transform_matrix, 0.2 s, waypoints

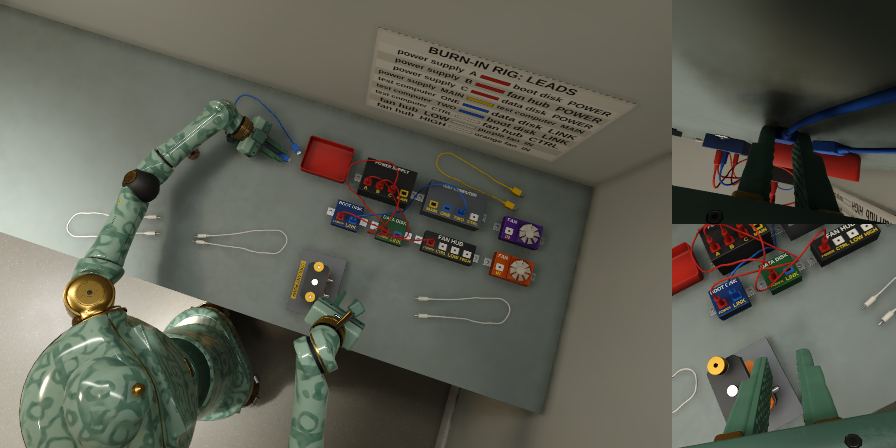R 651 -42 274, 50 28 -82, 49 -87 0, 22. L 681 431 15, 48 -66 -58, 80 59 -1, 16. Base. Camera 614 -39 1272, 9 16 -98, 89 -46 1
right matrix: 0.714 0.494 0.495 0.651 0.406 -0.869 0.282 -0.042 0.570 0.000 -0.822 0.274; gripper: 0.022
left matrix: -0.346 0.804 0.483 0.681 0.460 0.595 -0.659 0.431 -0.818 -0.006 -0.576 0.015; gripper: 0.016
base: 0.000 0.000 0.000

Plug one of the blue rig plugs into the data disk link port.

right matrix: 0.715 0.494 0.495 0.651 0.406 -0.869 0.282 -0.042 0.570 -0.001 -0.822 0.275
left matrix: -0.340 0.811 0.477 0.675 0.466 0.586 -0.663 0.433 -0.817 -0.003 -0.577 0.071; gripper: 0.000
